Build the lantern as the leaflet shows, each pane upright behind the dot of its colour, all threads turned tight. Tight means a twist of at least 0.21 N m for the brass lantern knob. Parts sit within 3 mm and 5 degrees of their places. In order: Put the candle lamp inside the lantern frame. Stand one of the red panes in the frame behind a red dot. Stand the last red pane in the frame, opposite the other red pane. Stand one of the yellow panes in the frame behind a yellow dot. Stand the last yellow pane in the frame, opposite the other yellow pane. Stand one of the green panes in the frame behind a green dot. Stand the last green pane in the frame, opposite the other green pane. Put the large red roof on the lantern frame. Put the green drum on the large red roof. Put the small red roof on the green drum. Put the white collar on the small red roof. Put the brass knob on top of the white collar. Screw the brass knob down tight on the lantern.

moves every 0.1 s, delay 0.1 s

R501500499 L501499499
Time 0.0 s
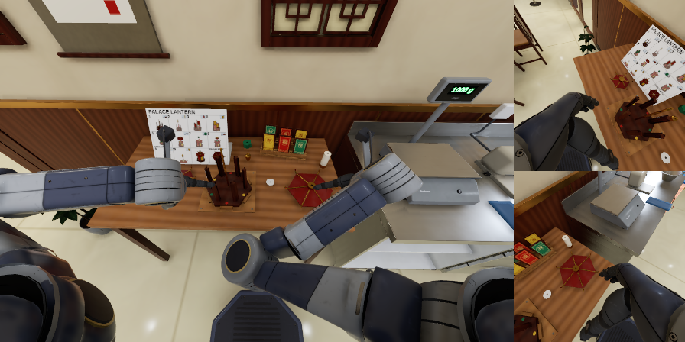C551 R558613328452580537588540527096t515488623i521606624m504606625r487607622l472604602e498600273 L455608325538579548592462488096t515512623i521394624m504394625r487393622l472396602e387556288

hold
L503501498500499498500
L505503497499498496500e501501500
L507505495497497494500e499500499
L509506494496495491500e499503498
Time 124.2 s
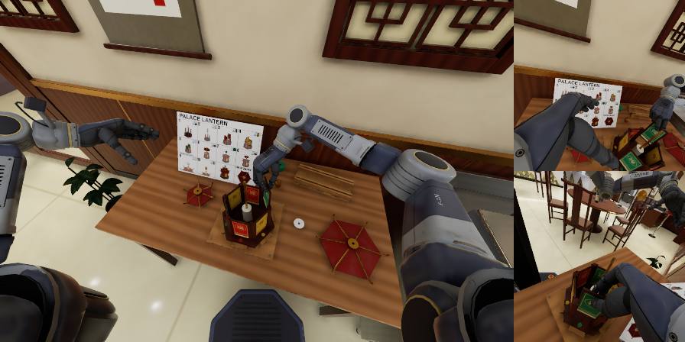C551 R509628337505595469404497474000t515537625i524553626m507553625r490543556l478541551e585577309 L421587347578562488485500401096t515512623i521394624m504394625r487393622l472396602e381591257

R501536499e493515499
R501534498
R501528498
R501520499
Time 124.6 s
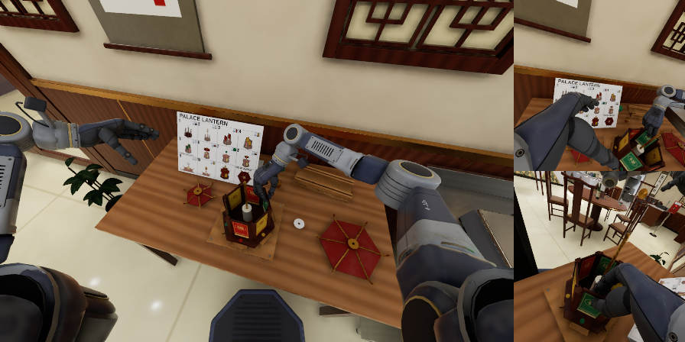C551 R510643337505595469404497474000t515538625i524553626m507553625r490543556l478541551e583584307 L421588346578562488485500401096t515512623i521394624m504394625r487393622l472396602e382591257

R501510499
R501503499
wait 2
Rt501510497i499495499m499495498
Rt500503499i500498499m500498499
Rt500499500i500501500m500501500
Rt500498500i500502500m500502500
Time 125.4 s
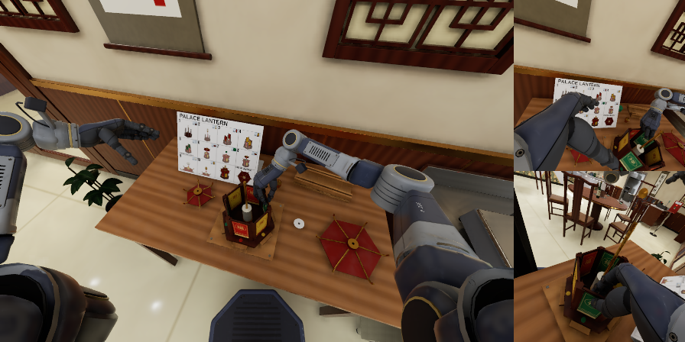C551 R509646337505595469404497474002t515536625i524554626m507553625r490543556l478541551e582585307 L421588347578562488485500401096t515512623i521394624m504394625r487393622l472396602e382591257

R501500499t500497500i500503500m500503500
Rt500496500i500504500m500504500
Rt500494500i500508500m500508500r500499504l500499504
Rt500496500r500499503l500499503
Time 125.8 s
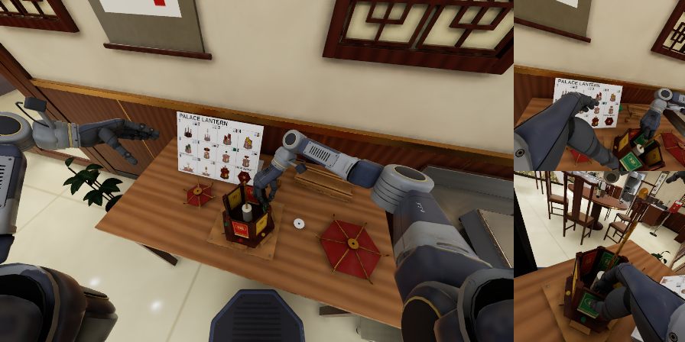C551 R509646337505595469404497474012t515532625i524559626m506559625r490542557l478541552e582585307 L421588347578562488485500401096t515512623i521394624m504394625r487393622l472396602e381591257

Rr500498506l501498506
Rr500499504l501500503
Rl500501503
Rr500500502l500500502
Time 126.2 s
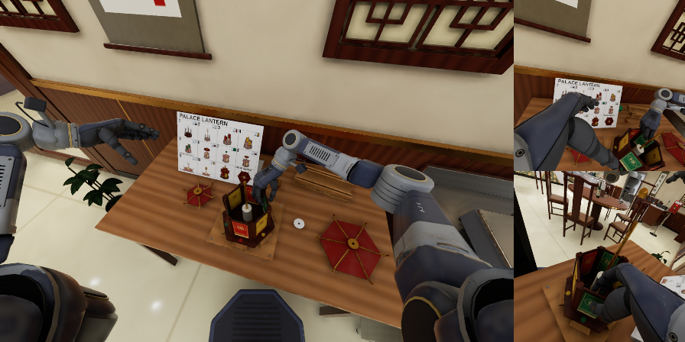C551 R509646337505595469404497474018t515530625i524563626m506563625r490541562l478540557e582585307 L421588347578562488485500401096t515512623i521394624m504394625r487393622l472396602e381591257

R501498499r500500502
R501489499r500500502
R502479498r500500502l501500501
R505474497499501500500e508487501
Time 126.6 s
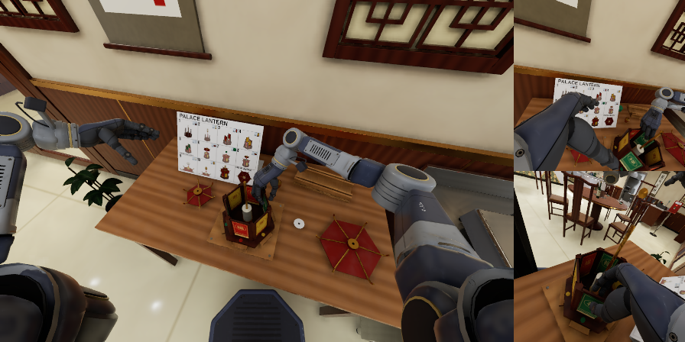C551 R510642337505595469403497474018t515530625i524563626m506563625r490541565l478540559e583584307 L421588346578562488485500401096t515512623i521394624m504394625r487393622l472396602e382591257

R511474496499502500500t500501499l501499501
R525480492497506501500
R535488489496509501500
R526495491497507501500
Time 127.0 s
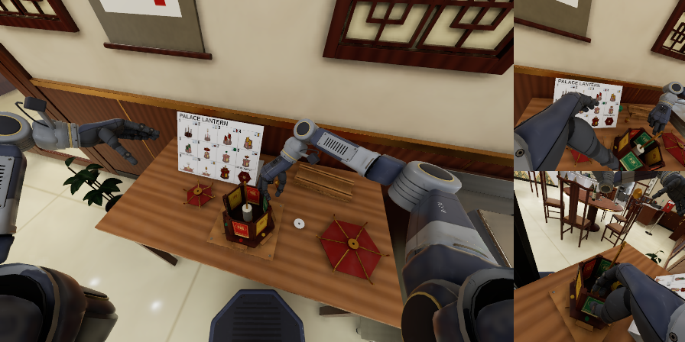C551 R519633334502594465402495482017t515531624i524563626m506563625r490540566l479539560e594581302 L421588346578562488485500401096t515512623i521394624m504394625r487393622l472396602e382591257

Re506498497
R500500499499500500500
hold
hold
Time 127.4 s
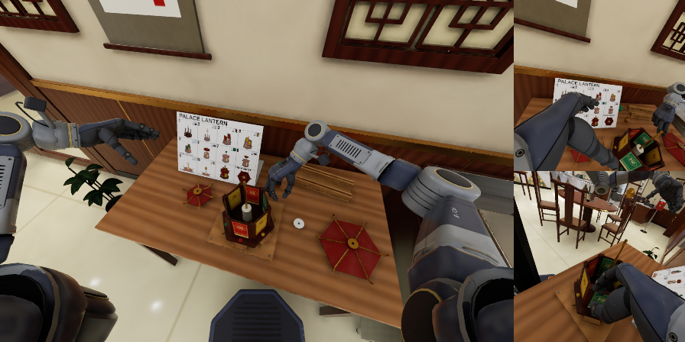C551 R521633333501593464401495485017t515531624i524563626m506563625r490540566l479539560e596581301 L421588347578562488485500401096t515512623i521394624m504394625r487393622l472396602e382591257

R501499498t499495501i499506501m500497498
Rt500483503i498520502m499486486
Rt500469502i496532501m499480467
Rt501465498i493532497m499487461
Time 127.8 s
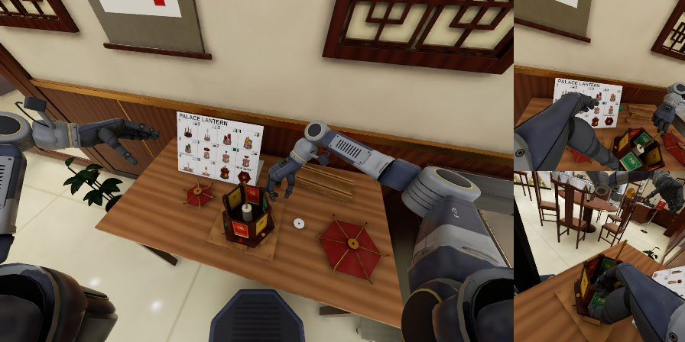C551 R521633333501593464401495484037t515513627i522584628m505547608r490540566l479539560e596581301 L421587347578562488485500401096t515512623i521394624m504394625r487393622l472396602e381591257

Rt500474496i494522495m501496468
Ri495510497
Ri498506498m501500492
hold
